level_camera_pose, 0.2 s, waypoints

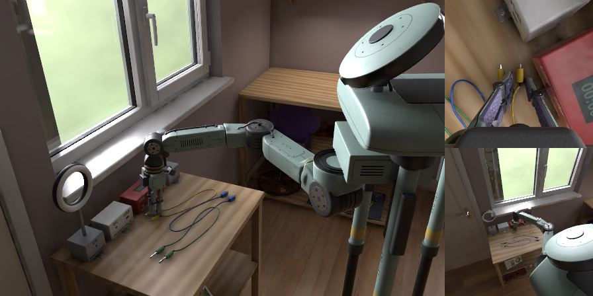R -280 874 1211, -11 99 -8, -59 0 81, 24. Base. Camera 1664, -2 47 88, 100 3 0
R430718553489599492441500581024 B500500500

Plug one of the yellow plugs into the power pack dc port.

R430720553489599492441500581024
